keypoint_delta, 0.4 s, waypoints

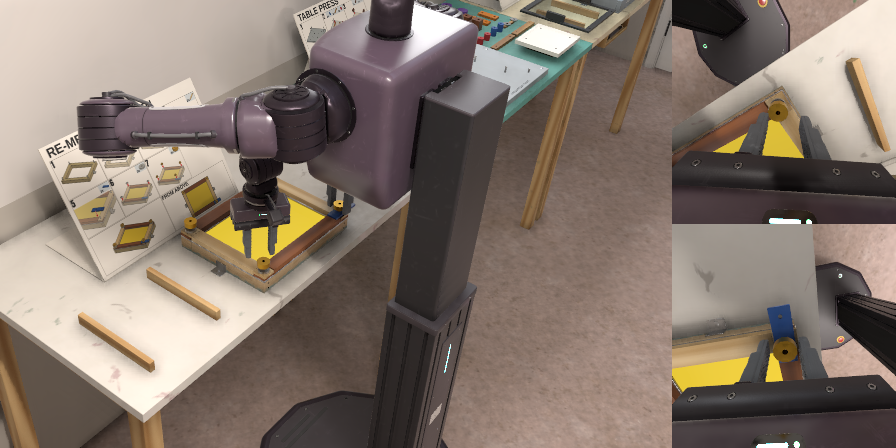R 79 1063 1463, 0 100 0, 75 0 -66, 35. L -87 1027 1245, -1 100 0, -95 -1 -31, 37. Base. Camera 1131, 4 61 79, 100 -7 0

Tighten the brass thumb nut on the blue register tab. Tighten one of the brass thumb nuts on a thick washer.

R500500499487501457514501543 L507534503504501497500500505 B500500500
